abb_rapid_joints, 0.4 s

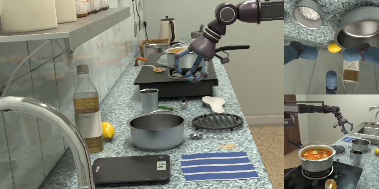R joints 43 98 138 -1 -54 -72, 646 -562 1031, 41 -41 -81, 83 53 16, 40, tips 0 -31 134, 23 13 133, -23 13 133. Torso joints 751. Camera 1680 517 1339, -60 -76 -23, -77 63 -8
MoveAbsJ [43.1,98.1,138.4,-1.0,-54.5,-72.3], vmax, fine, tool0;
g_MoveTo 39.7;
Set_thumb [0.0,-30.5,134.0];
Set_index [23.2,12.9,132.5];
Set_middle [-23.2,12.9,132.5];
Set_torso [751.0];

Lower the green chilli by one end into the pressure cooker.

MoveAbsJ [51.1,117.5,156.7,-0.1,-54.2,-64.9], vmax, fine, tool0;
g_MoveTo 37.7;
Set_thumb [0.0,-27.3,132.7];
Set_index [23.7,13.1,132.8];
Set_middle [-23.8,13.1,132.8];
Set_torso [750.0];
